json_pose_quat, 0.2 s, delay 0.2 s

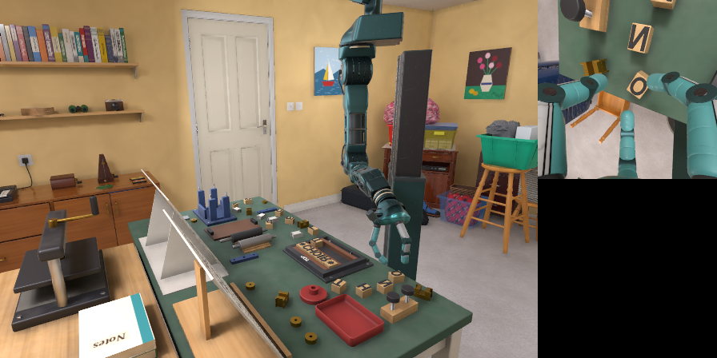R -58 449 70, -18 39 -90, 39 -81 -43, 52, tips 0 -34 152, 29 17 152, -30 17 153. Base. Camera 52 1331 526, 27 -93 -26, -96 -27 -3
{"arm": {"position": [-0.058, 0.449, 0.070], "rotation": [0.217, -0.951, -0.215, 0.048], "gripper": 0.052, "thumb": [0.000, -0.034, 0.152], "index": [0.029, 0.017, 0.152], "middle": [-0.030, 0.017, 0.153]}, "base": [0.000, 0.000, 0.000]}

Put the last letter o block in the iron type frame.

{"arm": {"position": [-0.062, 0.454, 0.051], "rotation": [0.216, -0.948, -0.227, 0.051], "thumb": [0.000, -0.035, 0.152], "index": [0.030, 0.018, 0.152]}}
